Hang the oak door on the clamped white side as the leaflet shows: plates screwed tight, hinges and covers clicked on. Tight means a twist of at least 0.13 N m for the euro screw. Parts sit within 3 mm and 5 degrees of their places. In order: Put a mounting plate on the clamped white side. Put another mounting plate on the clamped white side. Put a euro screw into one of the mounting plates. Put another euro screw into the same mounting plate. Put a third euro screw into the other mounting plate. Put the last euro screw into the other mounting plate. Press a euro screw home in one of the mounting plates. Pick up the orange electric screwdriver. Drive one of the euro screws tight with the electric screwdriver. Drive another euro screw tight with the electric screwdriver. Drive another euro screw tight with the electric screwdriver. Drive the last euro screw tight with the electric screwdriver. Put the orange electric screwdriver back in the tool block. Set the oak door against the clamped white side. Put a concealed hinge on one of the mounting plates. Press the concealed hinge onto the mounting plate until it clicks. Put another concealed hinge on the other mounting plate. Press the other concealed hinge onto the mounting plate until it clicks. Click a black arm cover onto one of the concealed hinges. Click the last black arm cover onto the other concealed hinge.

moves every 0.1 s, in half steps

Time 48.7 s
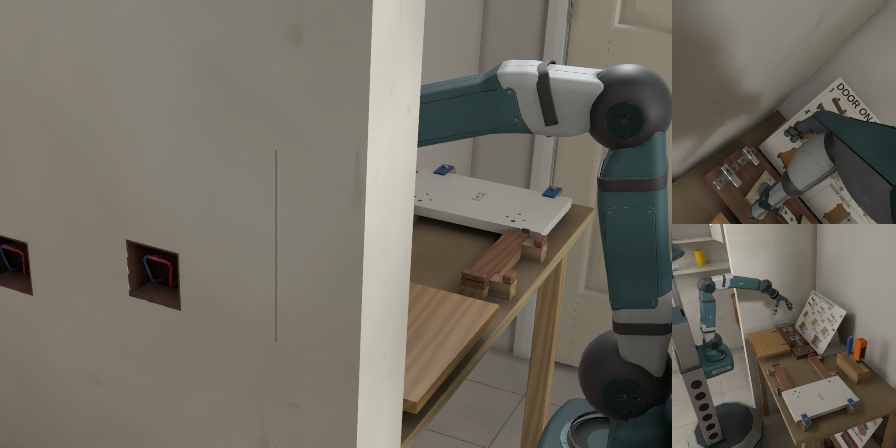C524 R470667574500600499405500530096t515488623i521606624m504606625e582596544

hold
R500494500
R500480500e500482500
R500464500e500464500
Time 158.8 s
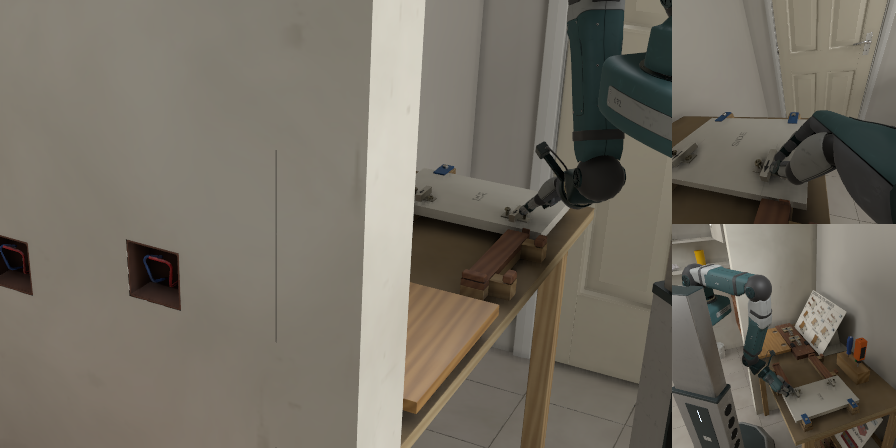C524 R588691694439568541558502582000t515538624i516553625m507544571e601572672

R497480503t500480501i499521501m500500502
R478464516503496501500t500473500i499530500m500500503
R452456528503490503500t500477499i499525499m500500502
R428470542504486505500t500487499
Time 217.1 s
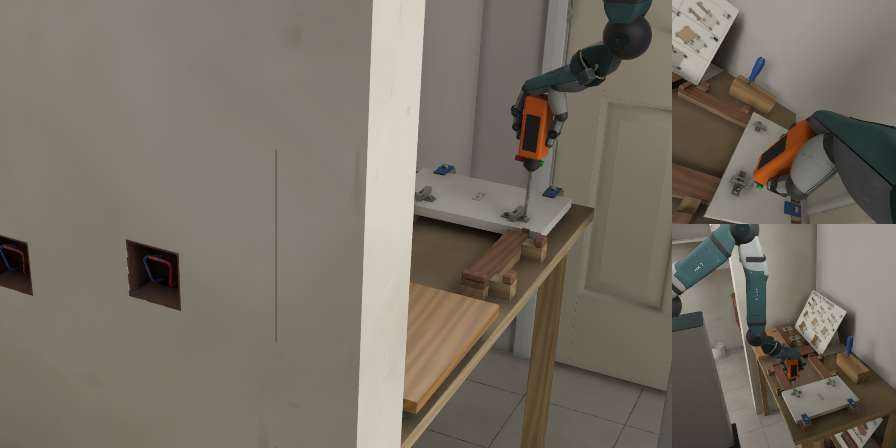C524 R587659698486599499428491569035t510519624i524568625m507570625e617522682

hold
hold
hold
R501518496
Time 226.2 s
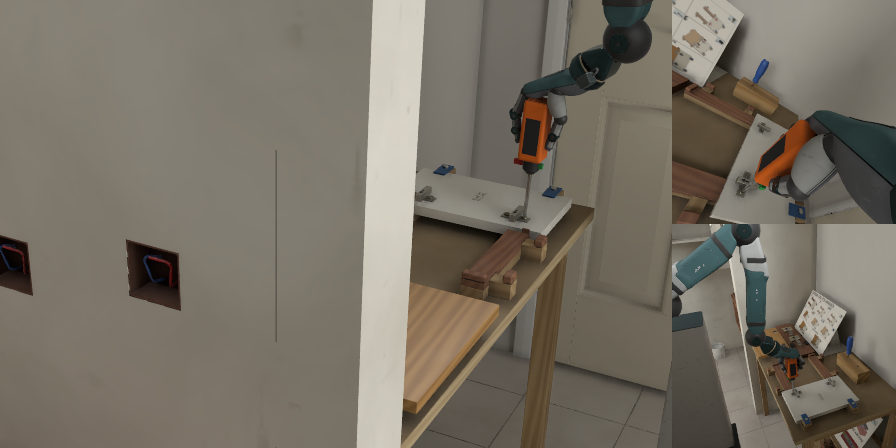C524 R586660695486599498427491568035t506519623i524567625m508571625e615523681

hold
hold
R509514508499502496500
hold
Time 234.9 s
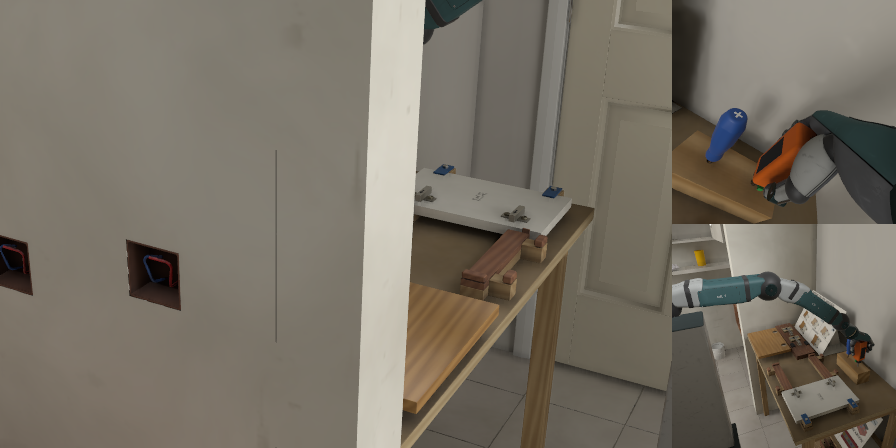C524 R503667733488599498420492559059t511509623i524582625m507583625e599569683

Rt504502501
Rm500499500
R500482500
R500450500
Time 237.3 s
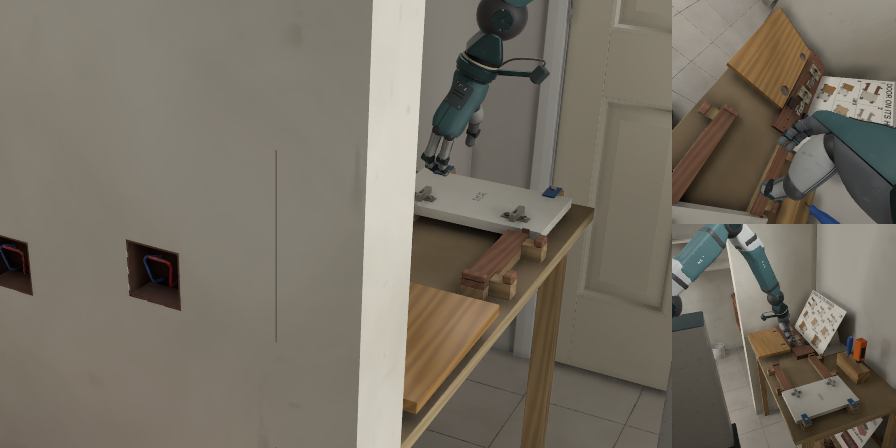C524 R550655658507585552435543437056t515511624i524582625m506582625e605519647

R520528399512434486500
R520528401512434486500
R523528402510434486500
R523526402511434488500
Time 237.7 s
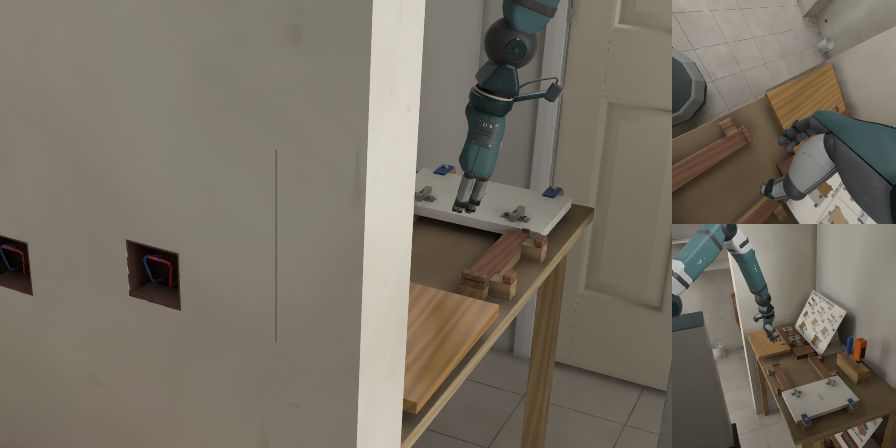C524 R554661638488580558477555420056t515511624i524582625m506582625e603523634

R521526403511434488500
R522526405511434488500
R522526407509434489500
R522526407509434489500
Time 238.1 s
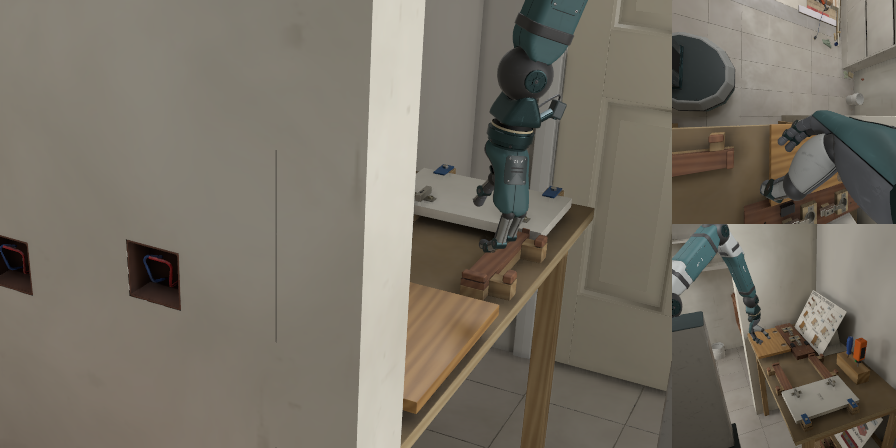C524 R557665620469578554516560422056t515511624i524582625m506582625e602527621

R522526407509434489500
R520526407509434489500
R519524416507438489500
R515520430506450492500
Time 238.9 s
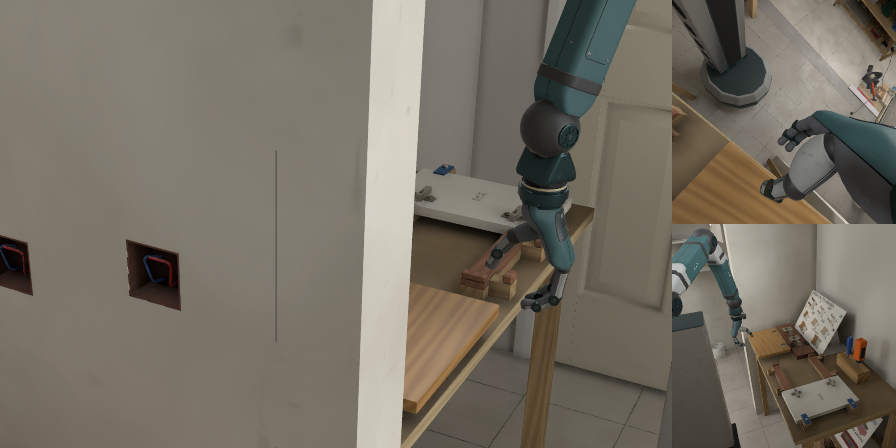C524 R563674589447580528571560463056t515511624i524582625m506582625e605536602

hold
R501500502
hold
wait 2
R497500499
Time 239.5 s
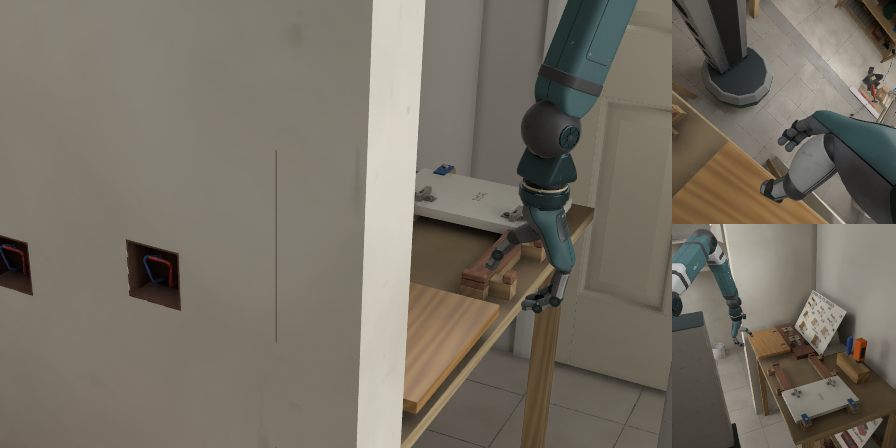C524 R564674589447580528571560463056t515511624i524582625m506582625e605536602

hold
hold
hold
R502500499 B504500499
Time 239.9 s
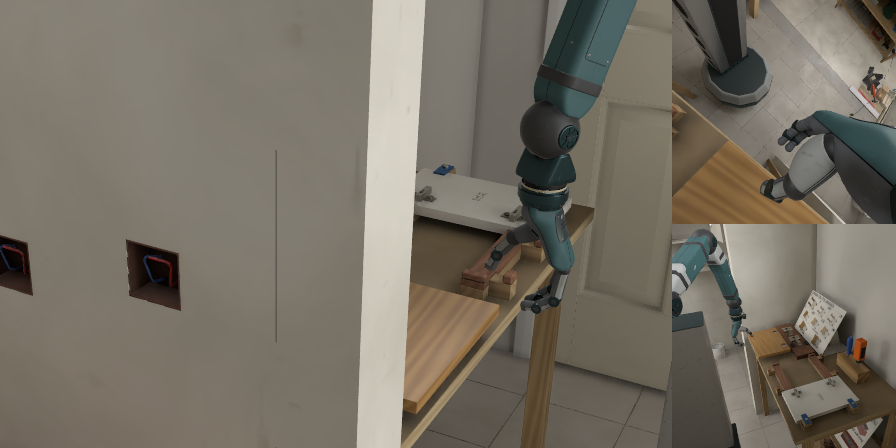C524 R563674589447580528571560463056t515511624i524582625m506582625e605537602

B517500499
B532500500
R496504493 B540500499
B537500499
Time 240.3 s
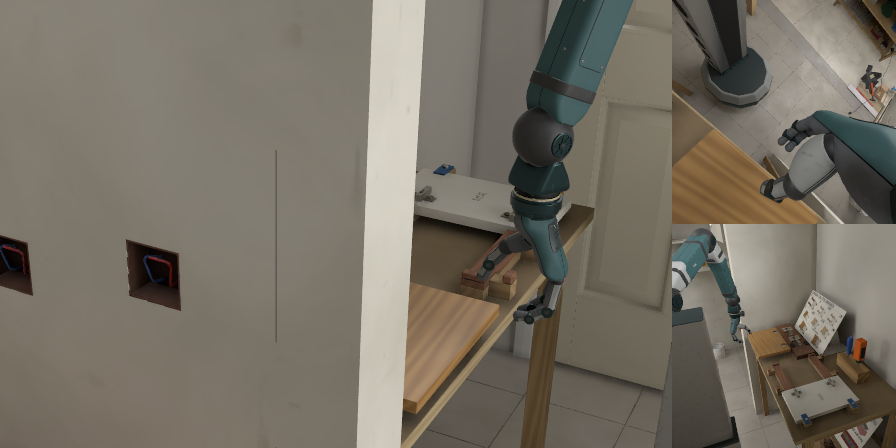C524 R558674579447580528571560463056t515511624i524582625m506582625e599537592

B525500499
hold
hold
hold
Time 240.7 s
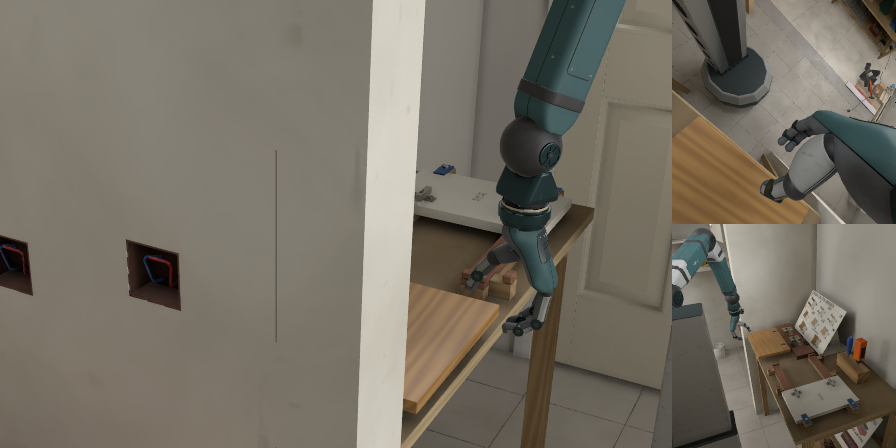C524 R555674574447580528571560463056t515511624i524582625m506582625e596537587

hold
hold
hold
hold
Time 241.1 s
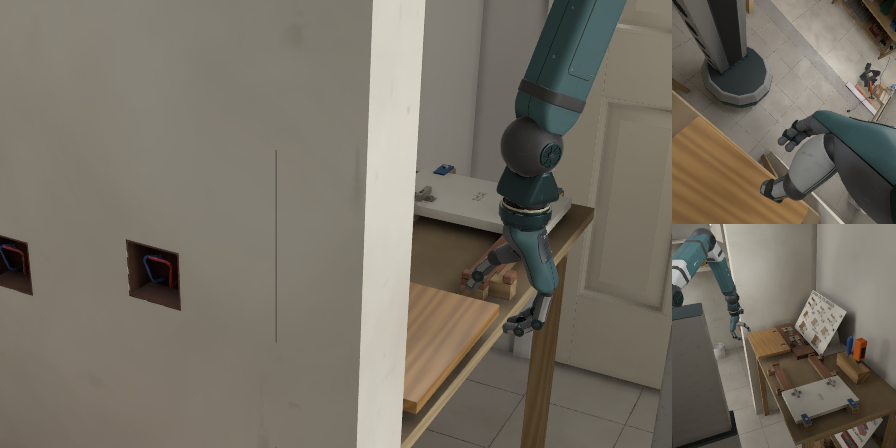C524 R555674574447580528571560463056t515511624i524582625m506582625e596537586

hold
hold
Rt499493500i497494500m498494500
Rt497485500i498489501m497488501
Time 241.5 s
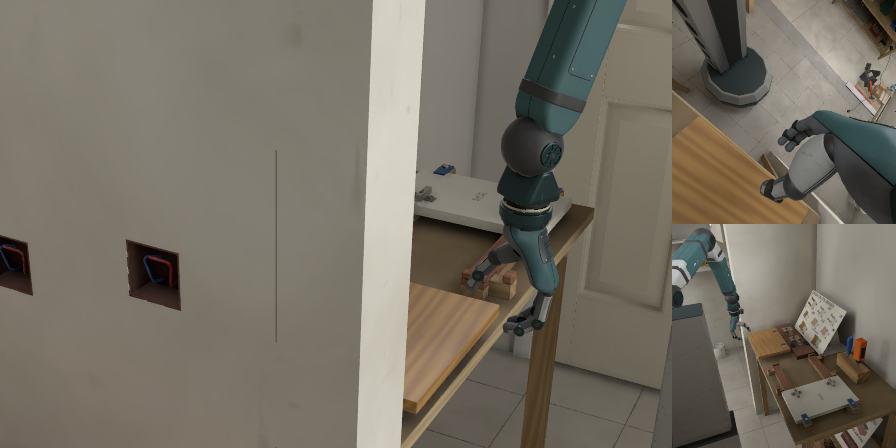C524 R555674574447580528571560463056t515510625i523581626m506581625e596537586

Rt497479498i499483498m498483497
Rt497477496i500482497m499483496
Rt497479494i499482496m500483495
Rt498483493i499485496m501485495
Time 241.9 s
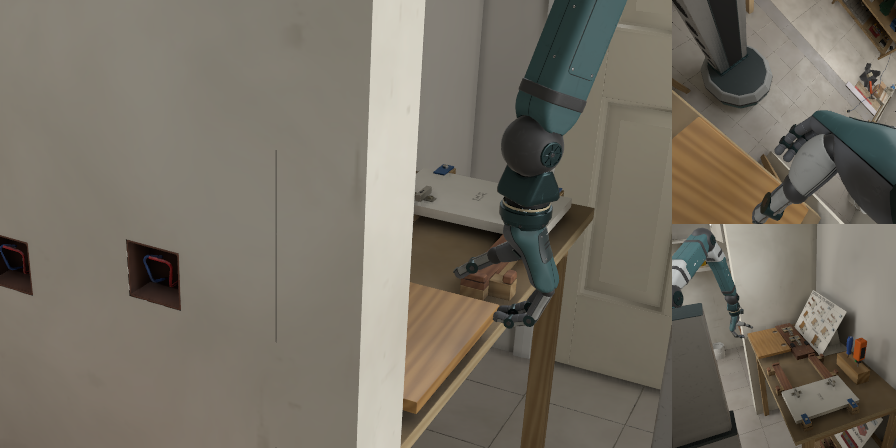C524 R555674574447580528571560463060t511485621i522560623m504560622e596537586

Ri499486496m501486495
Rt499492496i499488496m501489496
hold
hold
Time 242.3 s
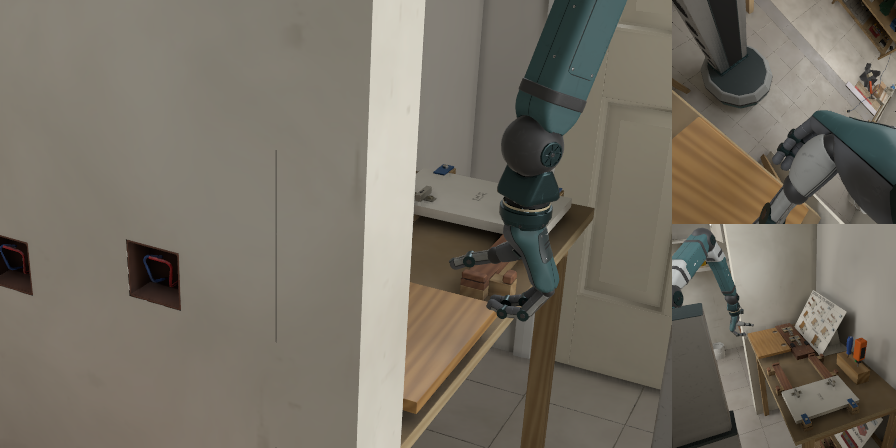C524 R555674574447580528571560463055t509474617i520544618m505545617e596537586

hold
R498532501
R494562502
R492578502
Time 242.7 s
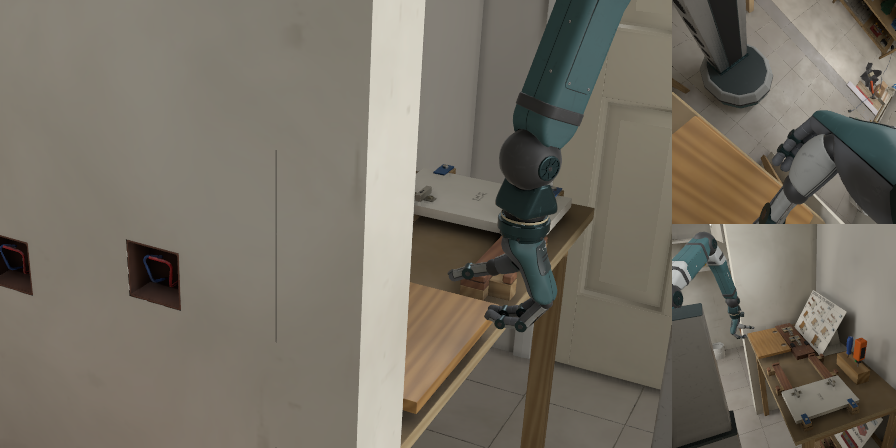C524 R555681574447580528571560463054t509474617i520543618m505544616e594542586

R492576502
R497576503
R493572504
R475560512
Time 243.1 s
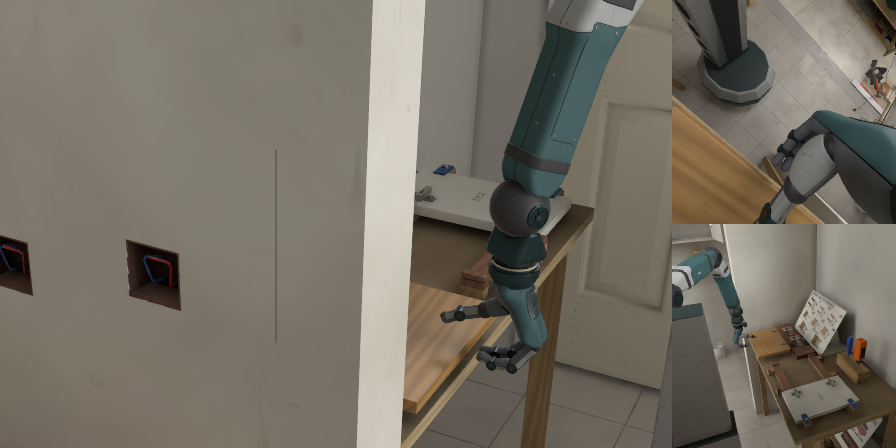C524 R554695574447580528571560463054t509474617i520543618m505544616e590557585

R459542522
R452522526
R456506525
R461498521
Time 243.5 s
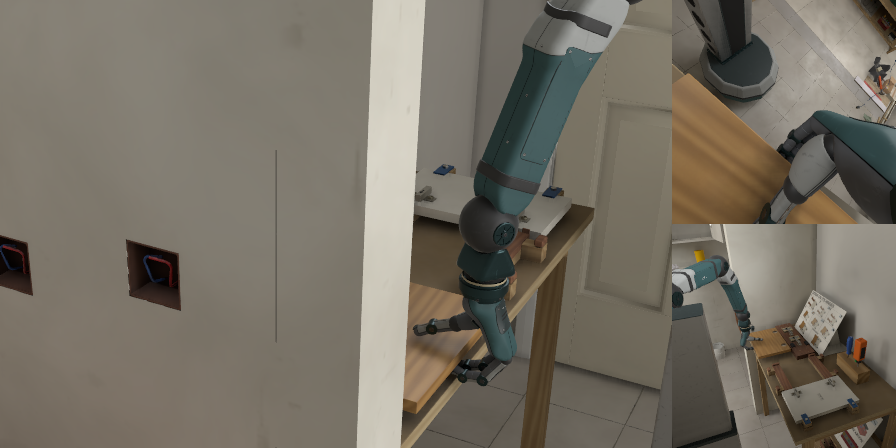C524 R544703579447580528571560463054t509474617i520543618m505544616e587565589

R470498516
R484492509
R493482504i500499499
R498474501i500497498
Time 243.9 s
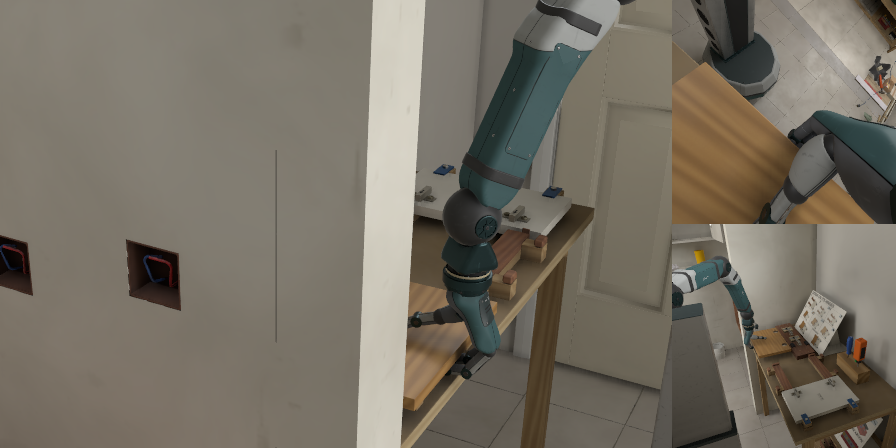C524 R540701582447580528571560463055t509474617i520545619m505544616e586565592

R498470501i500496496
R496462501i499495496
R493456504i499495497
R489450506m500500499
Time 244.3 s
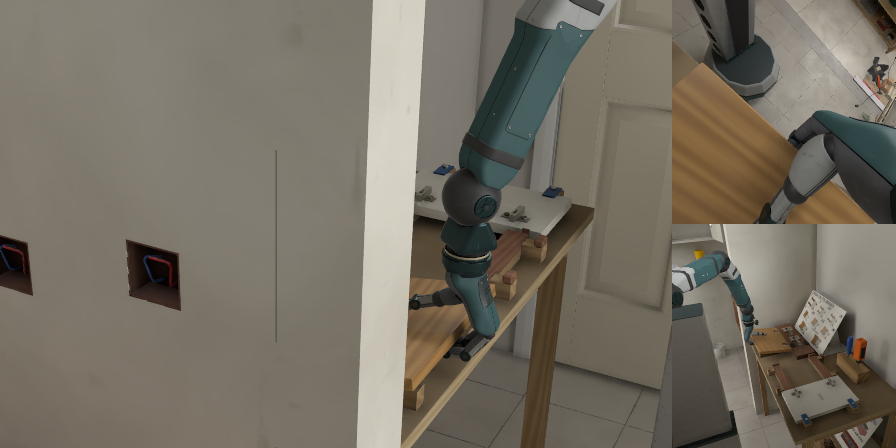C524 R539694582446580528571560463054t509474617i519543617m505545617e586559592

R486446509i501496499
R481444513i501496500m500499498
R475444514i501497500
R471446516m500498499
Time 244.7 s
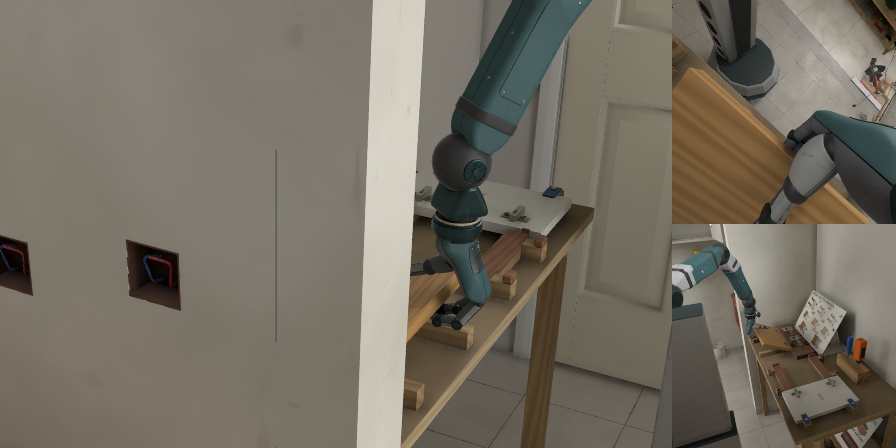C524 R535683584447580528571560463054t509474617i521543619m505545615e587550595

R468450517i500498498
R464456518i500499497m500498500
R463462521i499501498m500499501
R466470519i499501498
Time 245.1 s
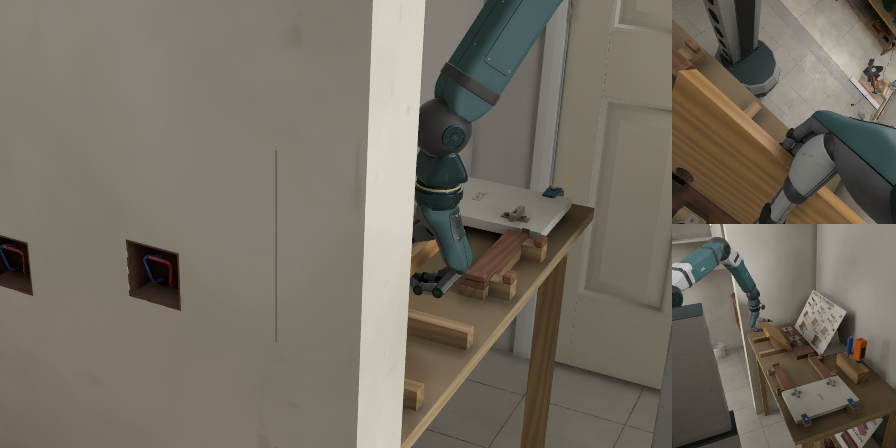C524 R528673588447580528571560463054t509474617i521543617m505544616e587546599

R470476516m499500501
R477484512i499499500
R482490508i499498501m499500499
Ri500495500m500500497
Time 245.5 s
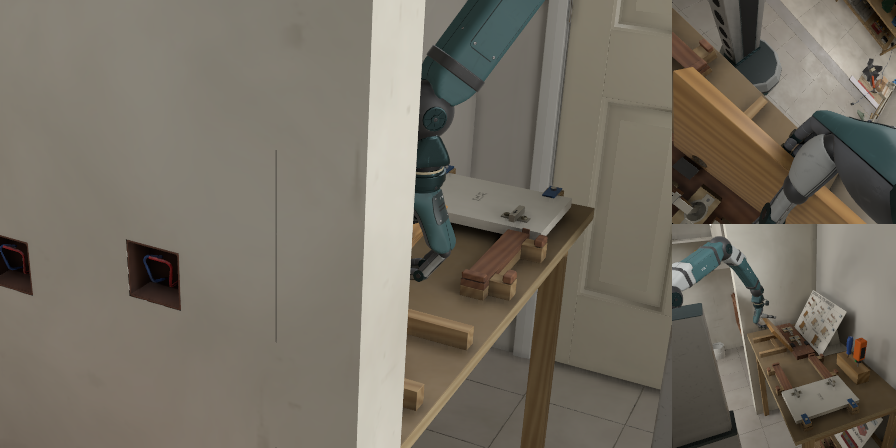C524 R523669590447580528571560463055t509474617i519544618m504545617e586546601

Ri501494500m501500497
R499500503m501499497
Ri500496499m501500500
Rt500497499i499498498m500500502
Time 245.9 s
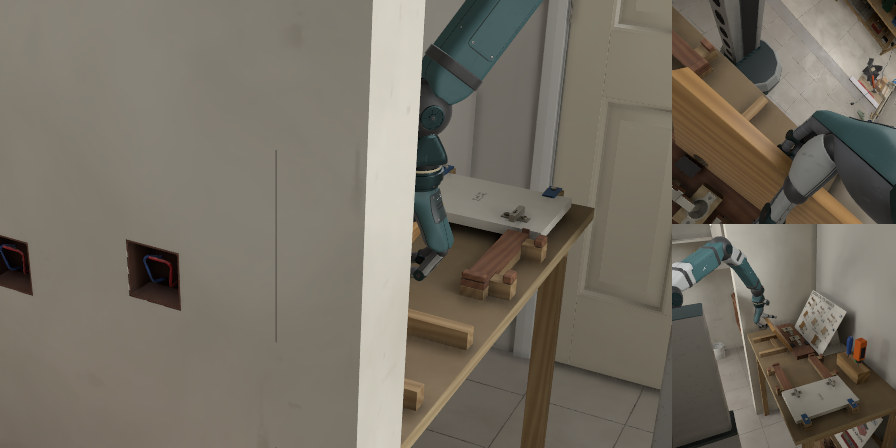C524 R522669591447580528571560463053t509474617i521541619m505544614e586546601

Rt500504502i500504499
Rt501512505i500509501
R500500500t503521506i499509501
Rt504524506i499504500
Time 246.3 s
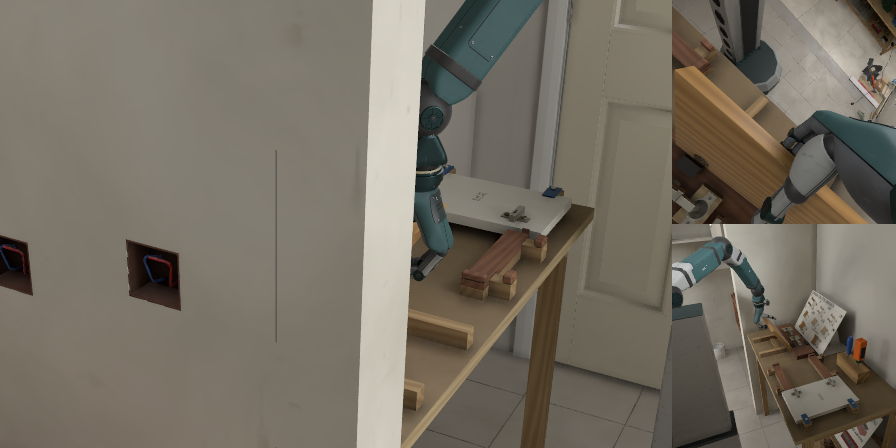C524 R522669591447580528571560463046t511486622i521548619m505546617e586546601

Rt504521503i499497499m500498499
Rt503518501i500494499m500496498
Rm500495497
Rm501495497
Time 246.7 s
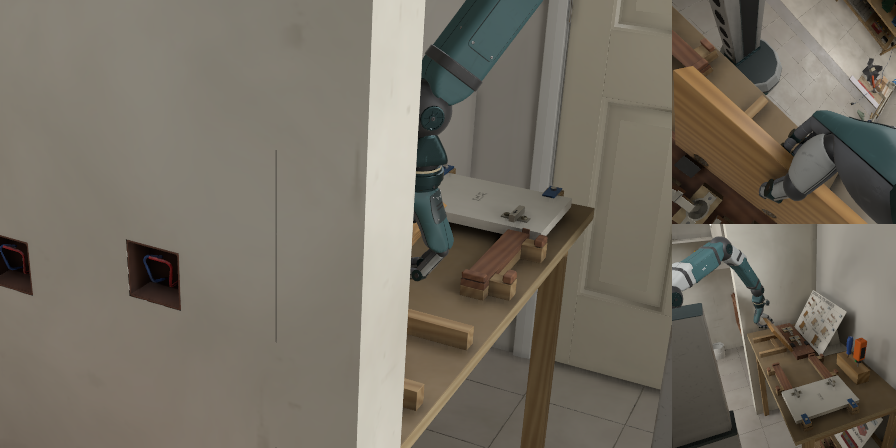C524 R522669591447580528571560463021t515509625i520546618m504545616e586546601

Ri500496499m500495497
Ri500495499m500497498
Ri500495498m500498498
Rm500501499
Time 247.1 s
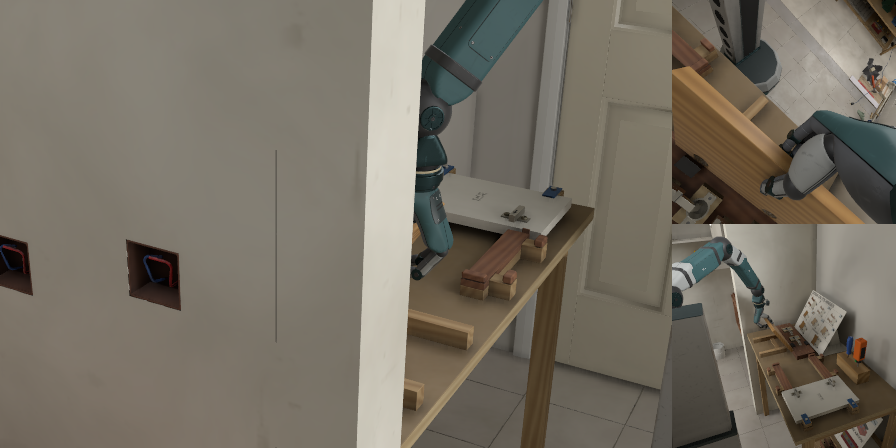C524 R522669591447580528571560463015t515512625i521542618m505542615e586546601

Rt500503500i500502501m500504502
Rt501522497i502512506m501513509
Rt502531494i501507504m501508507
Rt502533492i500498500m501500502
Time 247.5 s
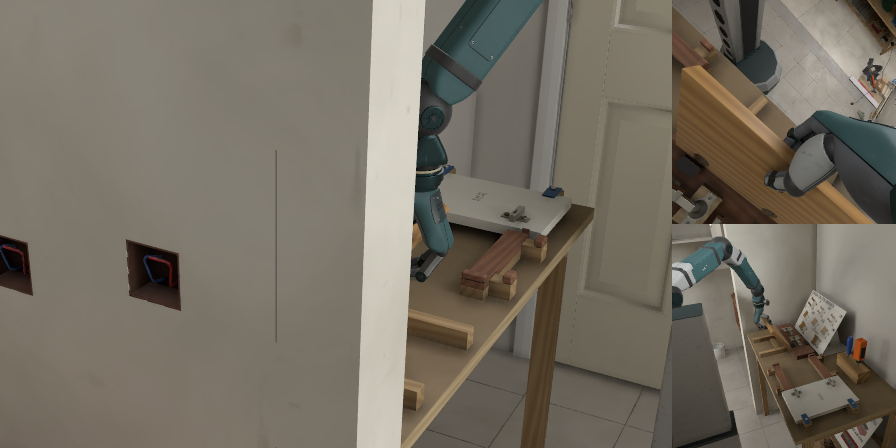C524 R522669591447580528571560463015t515521624i522551623m505551621e586546601

Rt502522493i498489495m500491495
Rt502522494i497484494m499486494
hold
Rm499486494
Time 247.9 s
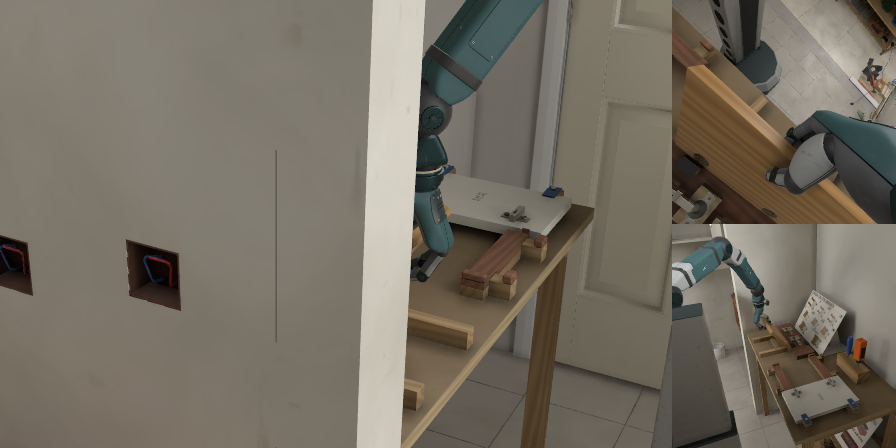C524 R522669590447580528571560463012t516526624i524553625m506553623e586546601

Rt502524493m499487493
hold
hold
R504488499
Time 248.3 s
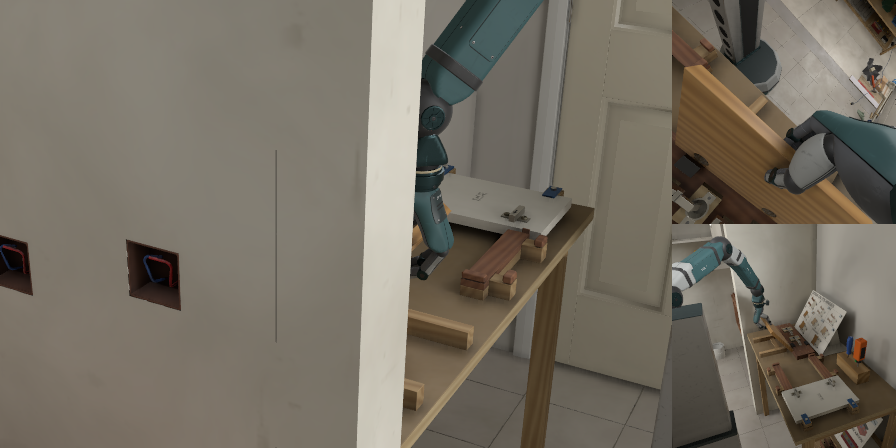C524 R522669590447580528571560463012t516525625i524552624m508552623e586546601

R511476496
R515468493500498500500
R518460492t503525493m497487492
R520434498500500500500i496486494
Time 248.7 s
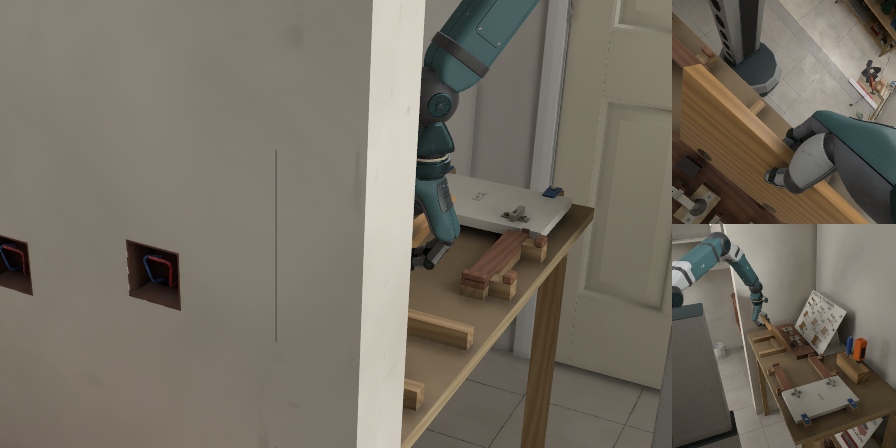C524 R524665590447580528571560463012t517525625i524552624m508552623e589540601

R522418510500506500500
R522432535500520500500
R524462560500532500500
R520482569501538502500i499485492m500487491
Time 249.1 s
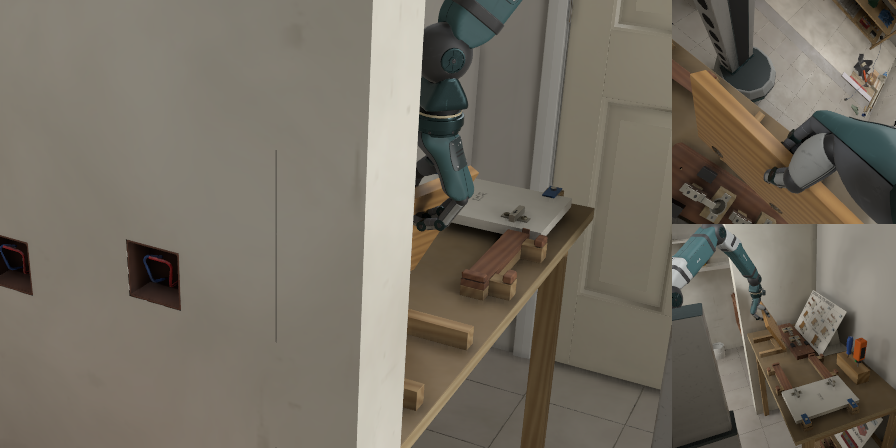C524 R530651597451580534566560455012t517525625i521553625m505551623e593528605

R520490569501538502500t501524493
R520492569500538500500
R520492569500538500500
R520492569500538500500
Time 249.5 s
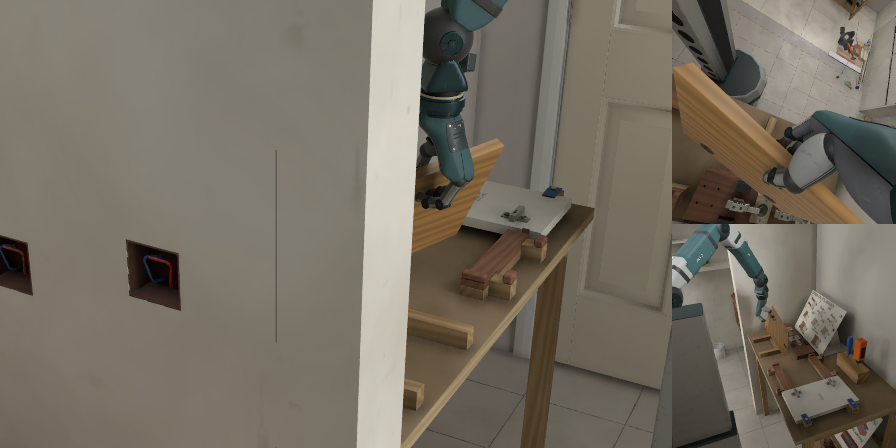C524 R534650612462580547551560438012t518523625i527550624m505550622e594525613

R520492569501538502500
R517492566501538502500
R519494565500538500500
R519494565500538500500t501526492i492486493m500487491
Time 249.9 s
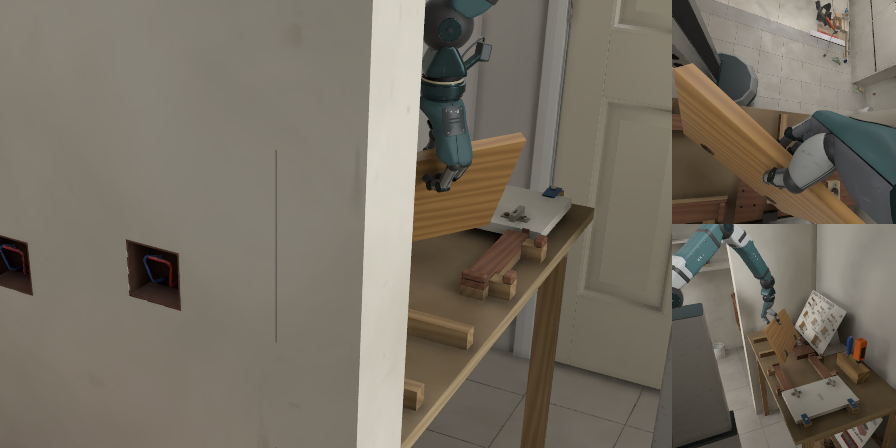C524 R537650625475580554534560428012t518523625i527550624m505550622e594522621

R517492566500538500500
R517492564501538502500
R517492564501538502500
R517492564500538500500
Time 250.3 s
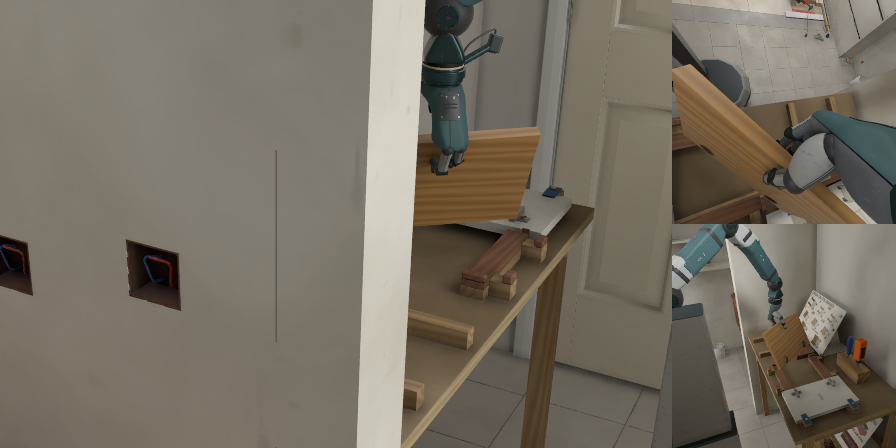C524 R542649641493580560509560421012t518523625i527550624m505550621e595521629

R517492566500538500500i492485492
R517494564500538500500
R517494564500538500500
R517494566500536500500
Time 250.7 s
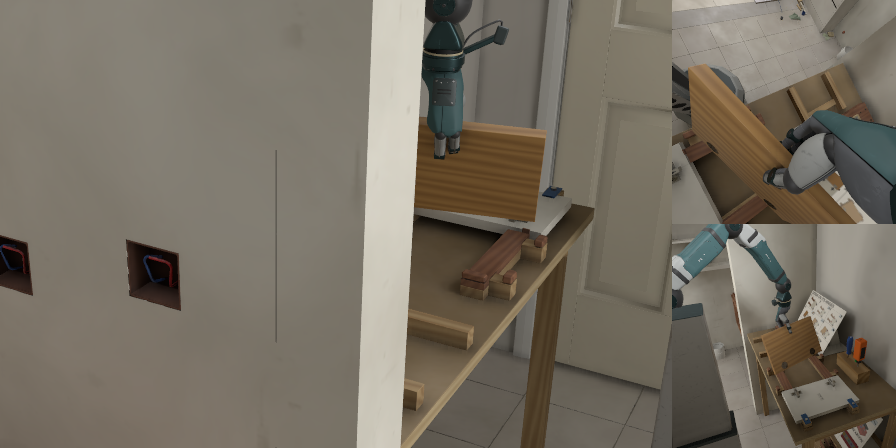C524 R546648656510580559487560421012t518523625i523551624m505550621e596521637

R516498568500536500500
R512504568500534500500
R506510565501528502500
R501514556501520502500
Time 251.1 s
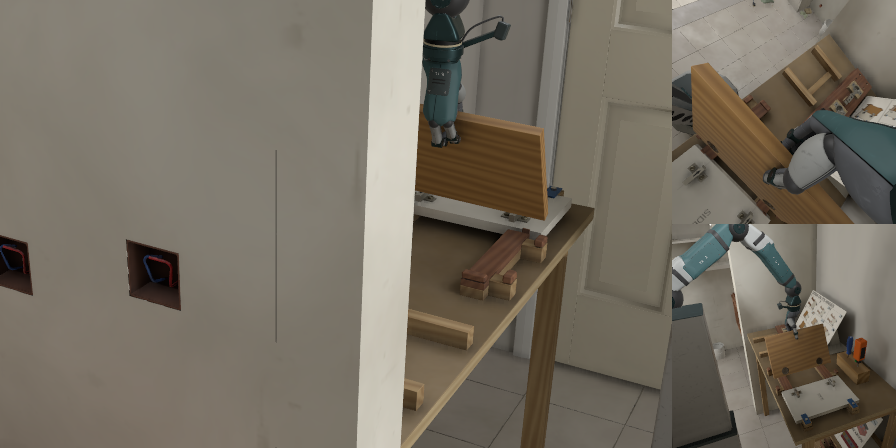C524 R549649668523580556470560426012t518523625i522551624m505550621e597523646

R500516544500512500500
R497514530500506500500
R499510521500504500500t500527492i497485492
R499504515
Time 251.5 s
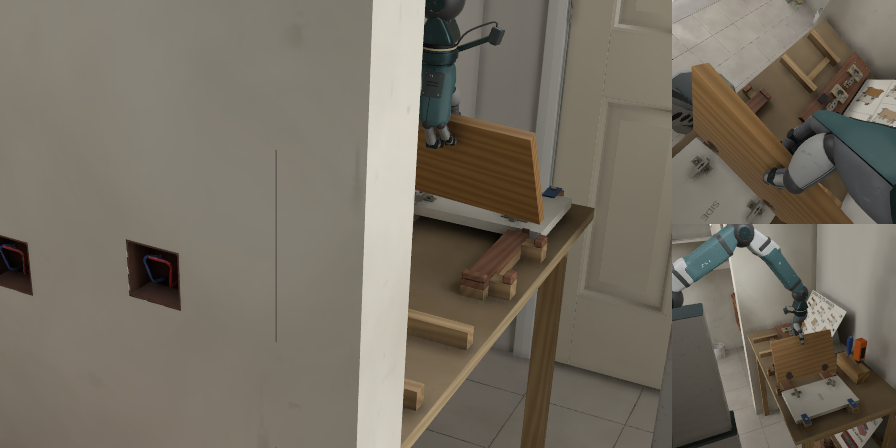C524 R548653678528580553463560429012t518523625i523551624m505550621e596528651

R501500508500502500500
Ri495484491
R500496500
hold
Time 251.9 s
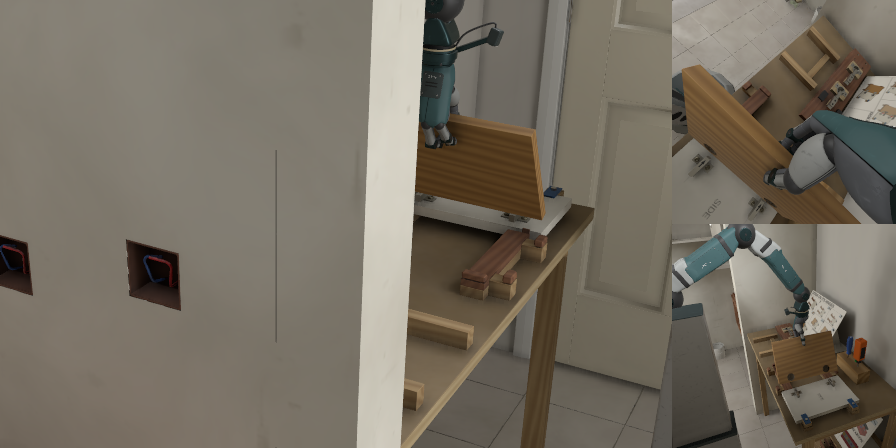C524 R548654679528580553463560429012t517523625i523550624m505550621e596528652

R499496498502500499500
hold
hold
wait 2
R501504497502498499500
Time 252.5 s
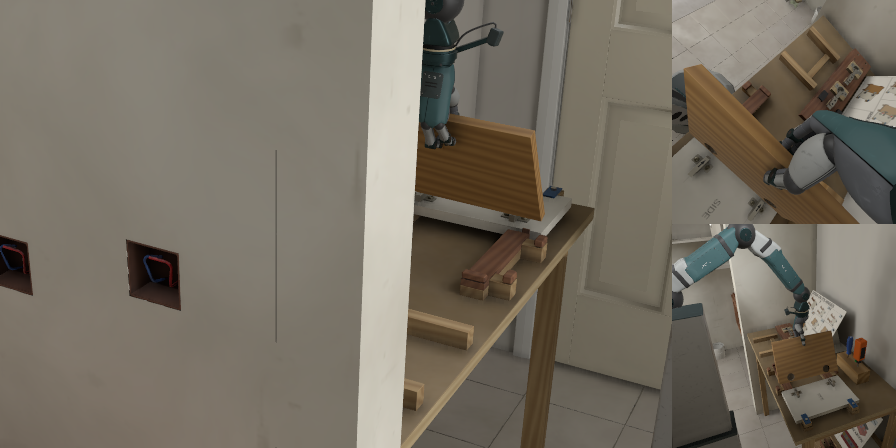C524 R548654679528580553463560429012t517523625i523550624m505550621e595528652

R499512496502494499500
R499516496502492499500
R499516496502494499500
R501518496502496499500
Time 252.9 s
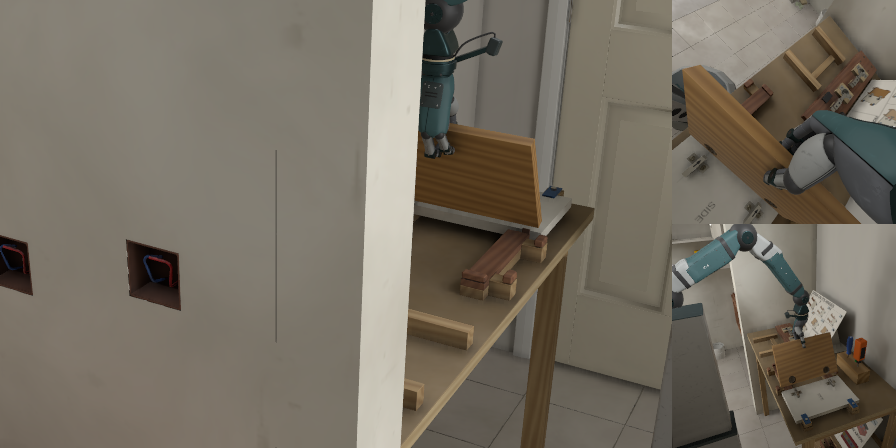C524 R548658678526580554466560428012t517523625i523550624m505550621e594531652

R501516497
R499514498
R500512500
R500508500
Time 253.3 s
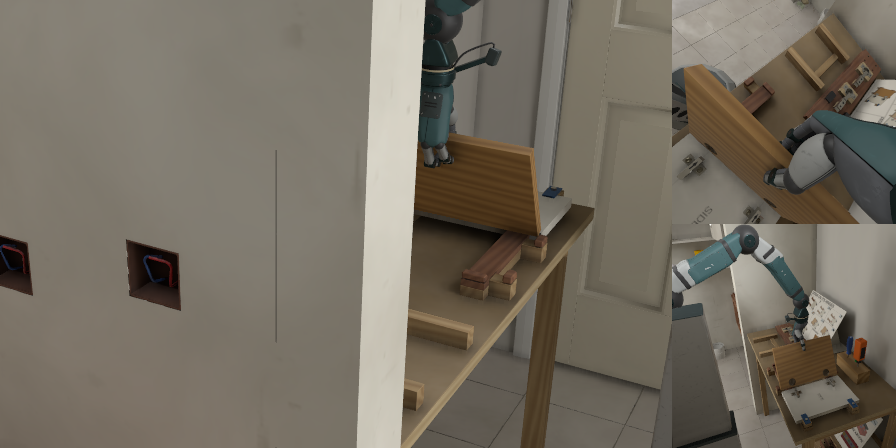C524 R548662678525580555466560428012t517523625i523550624m505550621e593534652

R500504500
R501502497
R501502497
hold
